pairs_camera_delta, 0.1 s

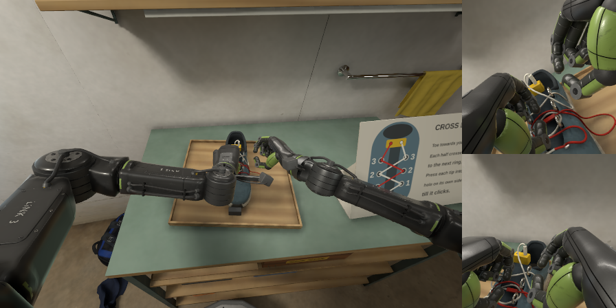R 72 6 608, -69 25 68, 2 -93 36, 3, tips 17 34 106, 18 60 108, 6 43 74, -10 40 66, -21 39 59. L 15 35 630, 13 33 94, 1 94 -33, 3, tips 17 -34 106, 18 -60 108, 6 -43 74, -10 -40 66, -22 -39 60. Base. Camera 574, 0 -71 -71

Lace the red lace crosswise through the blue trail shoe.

R: position x=+0 y=+0 z=+0 rotation rx=+0.1 ry=-0.1 rz=+0.0 grip=+1 thumb thumb_x=+0 thumb_y=-1 thumb_z=+1 index index_x=+0 index_y=+0 index_z=+0 middle middle_x=+0 middle_y=+0 middle_z=+0 ring ring_x=+0 ring_y=-1 ring_z=+0 little little_x=+0 little_y=+0 little_z=-1 | L: position x=+0 y=+2 z=+4 rotation rx=+0.4 ry=-1.8 rz=-1.7 grip=-3 thumb thumb_x=+0 thumb_y=+0 thumb_z=-1 index index_x=+0 index_y=+2 index_z=-1 middle middle_x=+0 middle_y=-1 middle_z=+0 ring ring_x=+0 ring_y=-1 ring_z=+0 little little_x=+0 little_y=+0 little_z=+0 | base forward=+0 left=+0 turn_left=+0.0
